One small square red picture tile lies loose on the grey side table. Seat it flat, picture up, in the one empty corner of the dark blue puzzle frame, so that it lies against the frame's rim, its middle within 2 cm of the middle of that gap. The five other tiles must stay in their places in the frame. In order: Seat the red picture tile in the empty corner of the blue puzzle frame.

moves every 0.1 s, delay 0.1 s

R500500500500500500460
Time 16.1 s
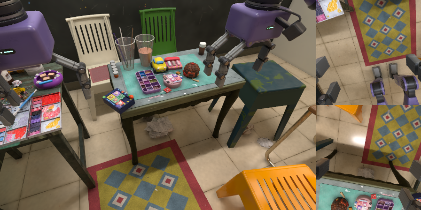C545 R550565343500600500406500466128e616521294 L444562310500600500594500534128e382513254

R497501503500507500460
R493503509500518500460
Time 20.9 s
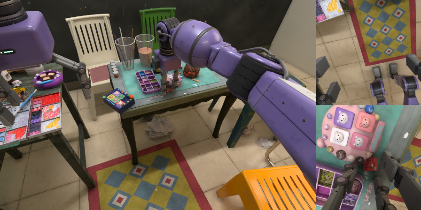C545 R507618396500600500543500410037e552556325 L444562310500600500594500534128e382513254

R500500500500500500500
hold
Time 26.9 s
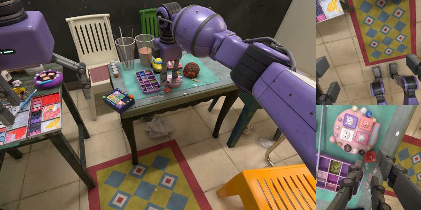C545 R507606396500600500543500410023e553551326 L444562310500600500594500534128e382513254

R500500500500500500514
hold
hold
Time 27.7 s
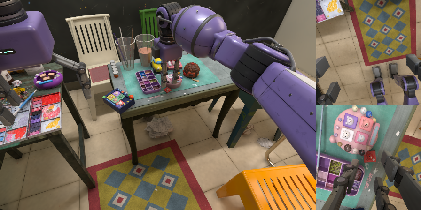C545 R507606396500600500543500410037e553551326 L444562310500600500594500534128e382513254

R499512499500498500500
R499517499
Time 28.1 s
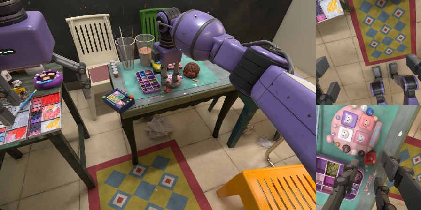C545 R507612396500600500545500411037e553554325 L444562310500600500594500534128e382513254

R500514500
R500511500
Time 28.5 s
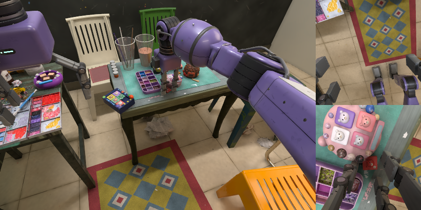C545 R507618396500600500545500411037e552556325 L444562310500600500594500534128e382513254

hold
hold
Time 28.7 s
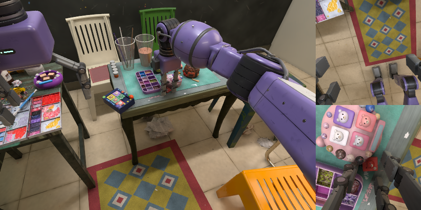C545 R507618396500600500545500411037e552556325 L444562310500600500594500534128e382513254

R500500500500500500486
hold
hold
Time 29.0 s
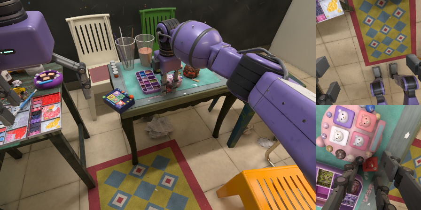C545 R507618396500600500545500411037e552556325 L444562310500600500594500534128e382513254

hold
hold
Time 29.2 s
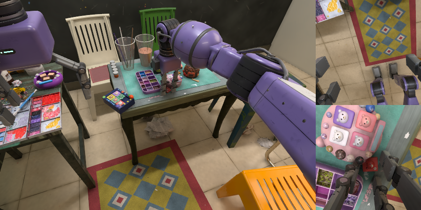C545 R507618396500600500545500411027e552556325 L444562310500600500594500534128e382513254

hold
R500500500500500500496
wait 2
R500496500
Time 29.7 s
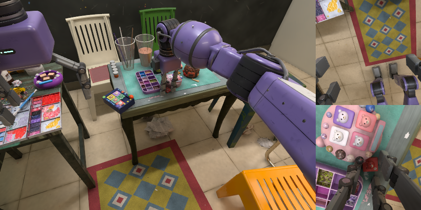C545 R507618396500600500545500411026e552556325 L444562310500600500594500534128e382513254

R500491500
R500483500
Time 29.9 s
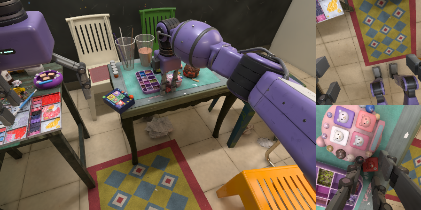C545 R507616396500600500545500411026e553555325 L444562310500600500594500534128e382513254

R500478500
R500478500
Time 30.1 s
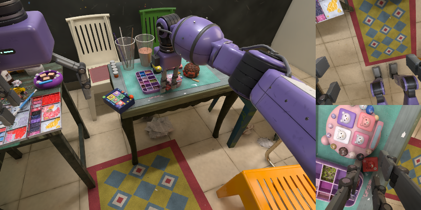C545 R507612396500600500545500411026e553553325 L444562310500600500594500534128e382513254

R500483500
R500490500
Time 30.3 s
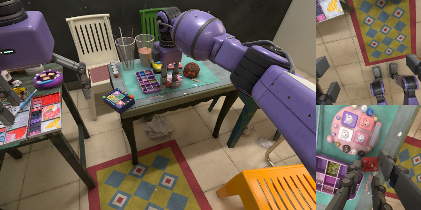C545 R507608396500600500545500411026e554551326 L444562310500600500594500534128e382513254

hold
hold
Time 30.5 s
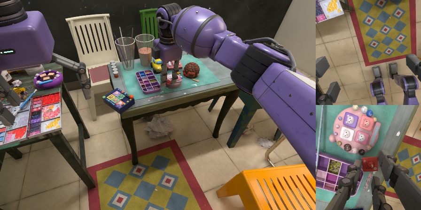C545 R507607396500600500545500411026e554551326 L444562310500600500594500534128e382513254

hold
R496499498500495500500
R492498496500490500500
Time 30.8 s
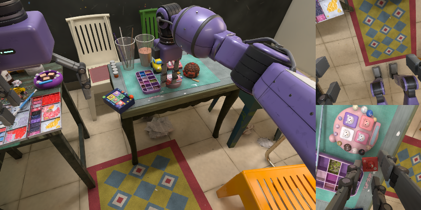C545 R507607396500600500545500411026e554551326 L444562310500600500594500534128e382513254

R488497494500486500500
R486497492500484500500
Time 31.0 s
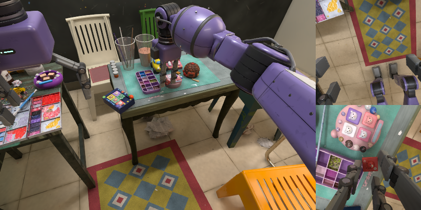C545 R505606395500600500553500415026e553551326 L444562310500600500594500534128e382513254

R485497492500483500500
R485497492500482500500
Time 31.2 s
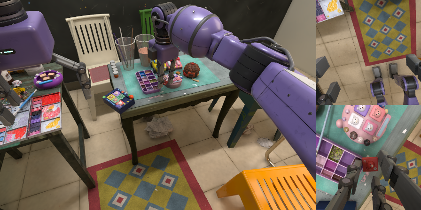C545 R502606393500600500564500423026e552551326 L444562310500600500594500534128e382513254

R485496492500482500500
R485496492500483500500
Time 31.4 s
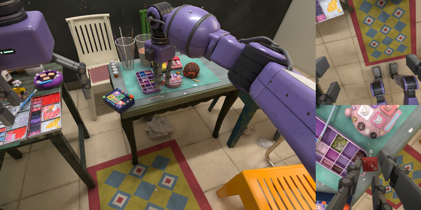C545 R498605391500600500574500433026e551551326 L444562310500600500594500534128e382513254

R485497491499483500500
R485498491499482500500
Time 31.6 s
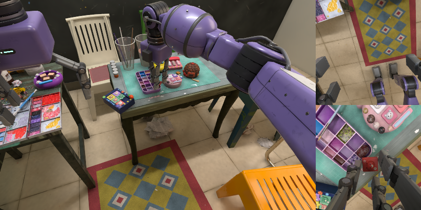C545 R495604390500600500582500443026e550550326 L444562310500600500594500534128e382513254

R485498492500482500500
R485498492500482500500
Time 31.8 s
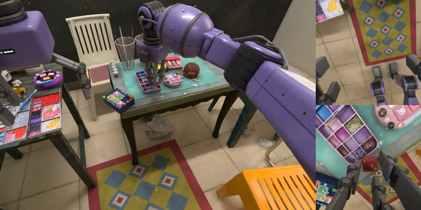C545 R492604388500600500589500455026e549550326 L444562310500600500594500534128e382513254

R485498492500483500500
R485498492500483500500
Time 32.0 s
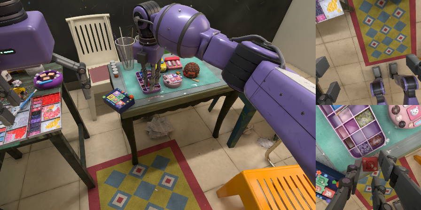C545 R489603386500600500594500467026e547550327 L444562310500600500594500534128e382513254

R485498492500482500500
R485498492500482500500
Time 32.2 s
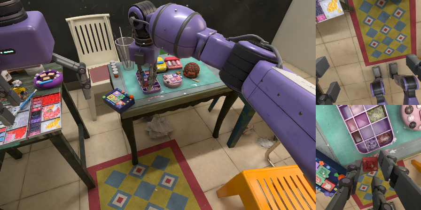C545 R485603384500600500598500480026e546550327 L444562310500600500594500534128e382513254

R485499492500483500500
R485500491500483501500
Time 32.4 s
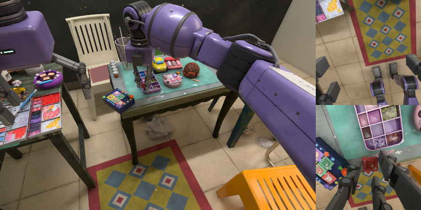C545 R482602382500600500600500493026e544549327 L444562310500600500594500534128e382513254

R485500491500482501500
R485500492500482500500
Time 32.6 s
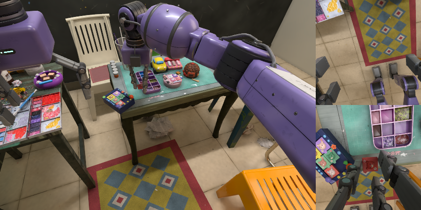C545 R479602380500600500600500507026e543550327 L444562310500600500594500534128e382513254

R484500492500483500500
R485500492500483500500
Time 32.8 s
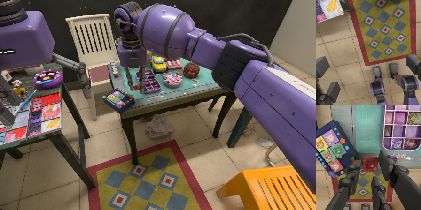C545 R475602379500600500598500520026e541549326 L444562310500600500594500534128e382513254

R485500491500482500500
R485501492500483500500
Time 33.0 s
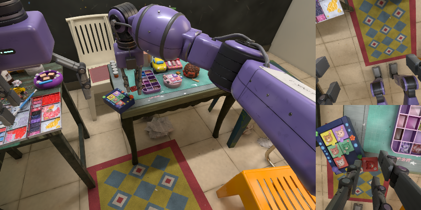C545 R472602377500600500594500533026e539549326 L444562310500600500594500534128e382513254

R487502493500485500500
R489503494500487500500
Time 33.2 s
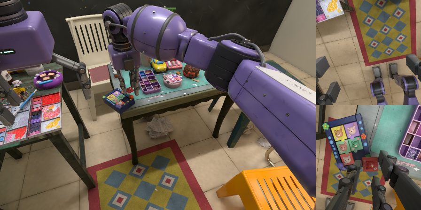C545 R469603375500600500589500545026e537549326 L444562310500600500594500534128e382513254

R492503496500490500500
R495502498500494500500
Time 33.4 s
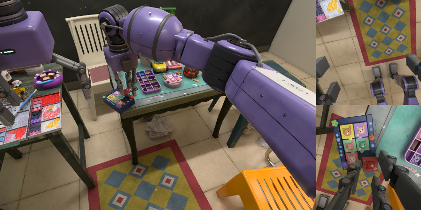C545 R466603374500600500585500553026e535549326 L444562310500600500594500534128e382513254

R498501499
R500500499500499500500
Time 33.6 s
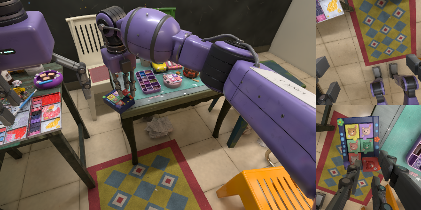C545 R466604373500600500583500556026e535549326 L444562310500600500594500534128e382513254

hold
hold
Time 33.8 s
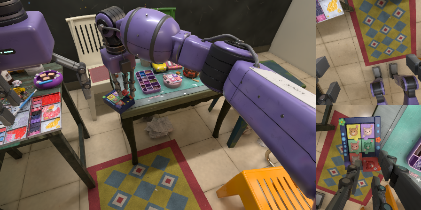C545 R466604373500600500582500557026e535549326 L444562310500600500594500534128e382513254

R498506498500502498500
R495511496501503496500
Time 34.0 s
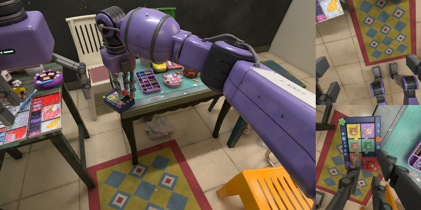C545 R466604373500600500583500556026e534550326 L444562310500600500594500534128e382513254

R496513497
R499511499501500499500
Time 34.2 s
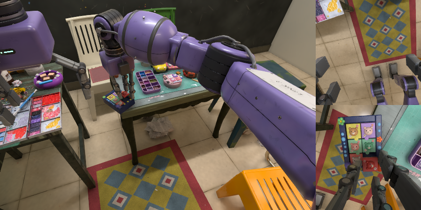C545 R464607372504600501584497555026e533551325 L444562310500600500594500534128e382513254

R501509501
R501507501
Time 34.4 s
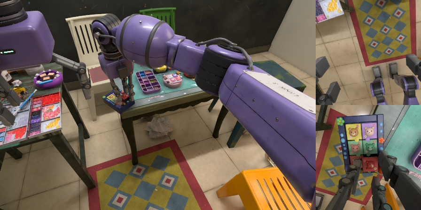C545 R465609372504600501584496555026e533552325 L444562310500600500594500534128e382513254

R501505501
hold
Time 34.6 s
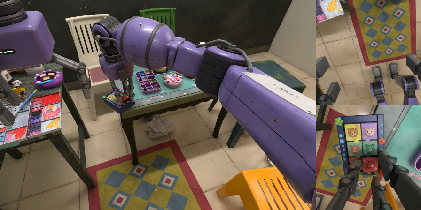C545 R465610372504600501584496555026e533552325 L444562310500600500594500534128e382513254

hold
R500500500500500500510
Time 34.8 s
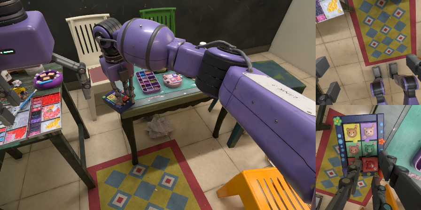C545 R465611373504600502584496555026e533552325 L444562310500600500594500534128e382513254

R500500500500500500505
hold
hold
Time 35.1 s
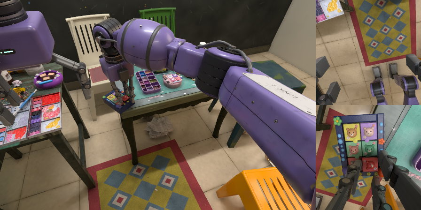C545 R465611373504600502584496555032e533552325 L444562310500600500594500534128e382513254

hold
hold
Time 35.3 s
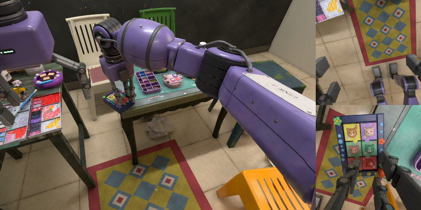C545 R465611373504600502584496555032e533552325 L444562310500600500594500534128e382513254

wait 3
R501500501
R502499502
R504499504
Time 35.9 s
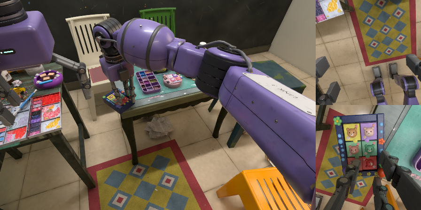C545 R465611373504600502584496555032e533552325 L444562310500600500594500534128e382513254

R505500506
R506500507
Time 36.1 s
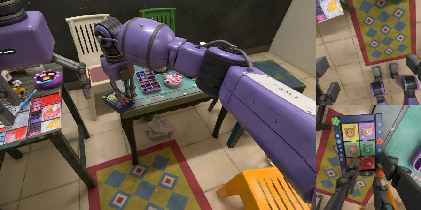C545 R466611374504600501584496555032e533552325 L444562310500600500594500534128e382513254

R505500506
R505500505
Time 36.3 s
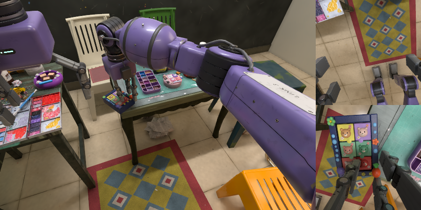C545 R467611375504600501584496555032e533552325 L444562310500600500594500534128e382513254

R504502503
R504502501
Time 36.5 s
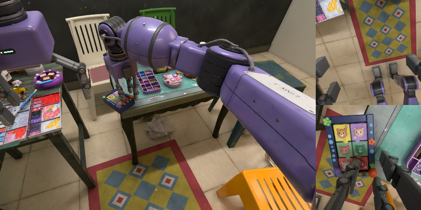C545 R468611376504600501584496555032e534551325 L444562310500600500594500534128e382513254

R504502500
R505502500
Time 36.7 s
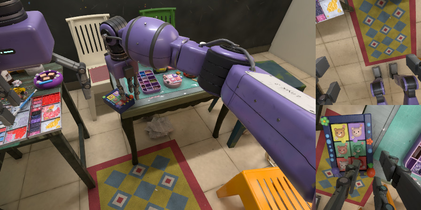C545 R469611376503600502584496555032e535552326 L444562310500600500594500534128e382513254

R506502500
R506502500
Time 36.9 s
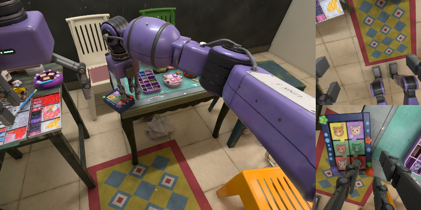C545 R470611376503600502584496555032e536552326 L444562310500600500594500534128e382513254

hold
R502501500
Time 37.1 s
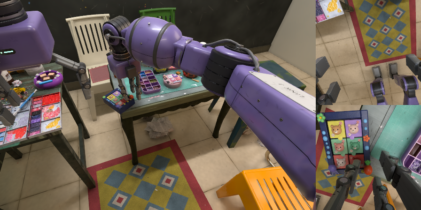C545 R471611376503600502584496555032e537552326 L444562310500600500594500534128e382513254

R502500500
hold
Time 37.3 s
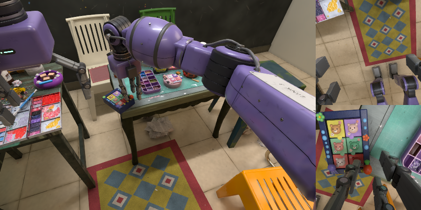C545 R471611376503600501584496555032e537552326 L444562310500600500594500534128e382513254

hold
hold
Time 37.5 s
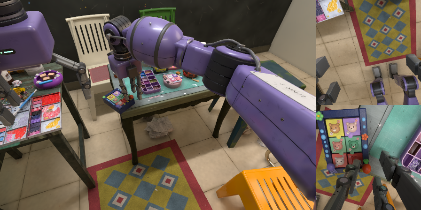C545 R471610376504600502584496555032e537552326 L444562310500600500594500534128e382513254

R500488499
R500475499500500500540
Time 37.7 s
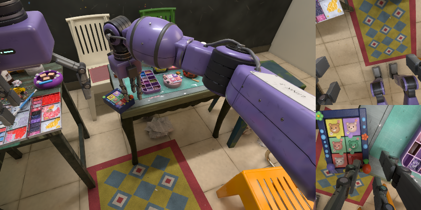C545 R471609376504600501584496555032e537551326 L444562310500600500594500534128e382513254

R501462499500500500540
R501457496500500500540
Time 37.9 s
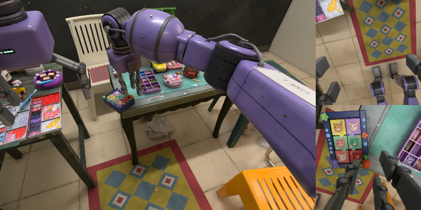C545 R472601376504600502584496555032e538547327 L444561310500600500594500534128e382513254

R501460495500500500540
R502471494499500499540
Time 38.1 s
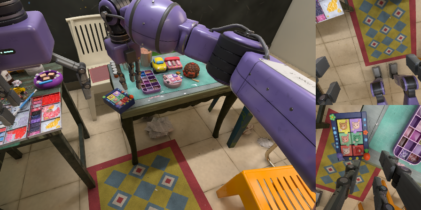C545 R472592375504600502584496555039e539543327 L444562310500600500594500534128e382513254

R501486496499500499538
R501496499500500500500
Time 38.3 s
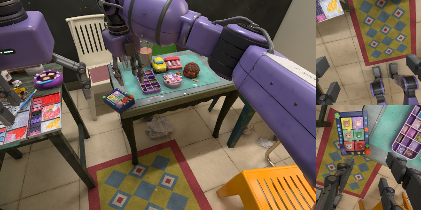C545 R472588374504600501584496555072e539541328 L444562310500600500594500534128e382513254

hold
hold
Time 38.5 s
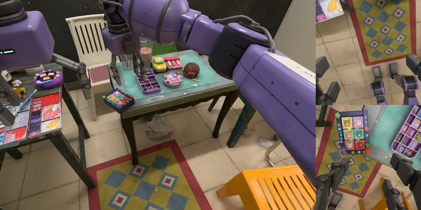C545 R472588374504600502584496555077e539541328 L444562310500600500594500534128e382513254

hold
hold
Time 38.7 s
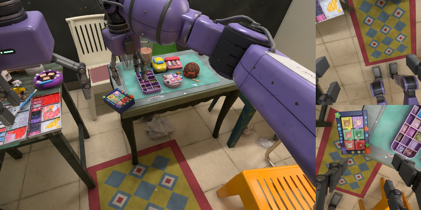C545 R472588374504600502584496555077e539541328 L444562310500600500594500534128e382513254

hold
hold
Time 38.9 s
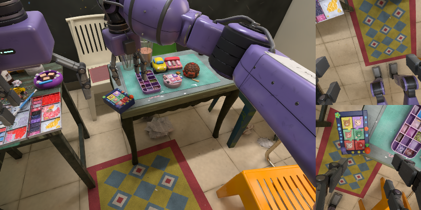C545 R472588374504600502584496555077e539541328 L444562310500600500594500534128e382513254

hold
hold
